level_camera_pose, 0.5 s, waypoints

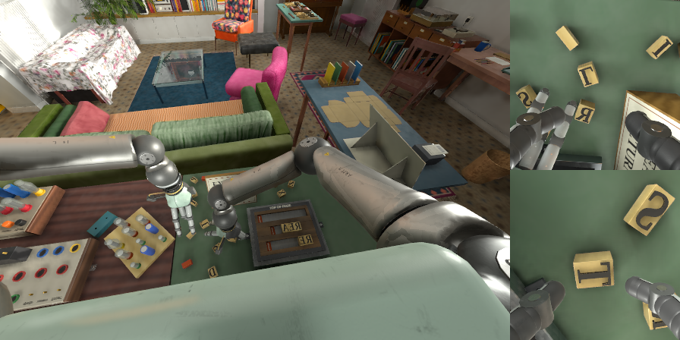R -100 754 194, -2 100 1, -97 -2 24, 48, tips 0 -34 145, 23 103 129, 0 32 146, -23 103 129. L -253 619 266, 0 100 0, -16 1 99, 48, tips 0 34 145, 23 -102 129, 0 -32 146, -23 -102 129. Base. Head -9 54. Camera 810, 0 81 58, 100 0 0
R475689299498600501403498524048t500500500i500500500m500500500r500500500 L437655316500600500484501599048t500500500i500500500m500500500r500500500 B500500500 E500500

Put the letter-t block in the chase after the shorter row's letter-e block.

R475695299497600500403497523034t500508500m500493500 L437655316500600500484501599047i500501500r500501500
